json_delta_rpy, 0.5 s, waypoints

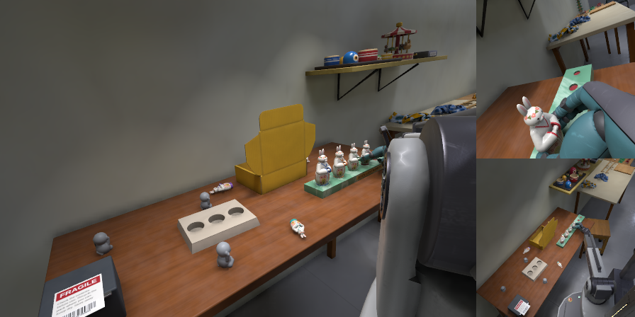R 286 -783 56, 83 -26 -50, -34 -94 -7, 36, tips 15 17 122, 23 68 123, 7 68 123, -8 29 64, -17 31 56. Base. Camera 118 225 415, 60 -73 -33, -79 -61 -10

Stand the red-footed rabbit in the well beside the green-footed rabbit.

{"arm": {"position": {"x": 0.2, "y": -0.4, "z": -2.7}, "rotation": {"roll": 0.0, "pitch": 0.2, "yaw": 0.2}, "grip": 0.40, "thumb": {"thumb_x": 0.2, "thumb_y": -1.2, "thumb_z": 0.0}, "index": {"index_x": 0.1, "index_y": 1.0, "index_z": 0.0}, "middle": {"middle_x": -0.1, "middle_y": 1.0, "middle_z": 0.0}, "ring": {"ring_x": -0.4, "ring_y": -0.5, "ring_z": 0.0}, "little": {"little_x": -0.5, "little_y": 0.0, "little_z": -0.5}}, "base": {"forward": 0.0, "left": 0.1, "turn_left": 0.0}}
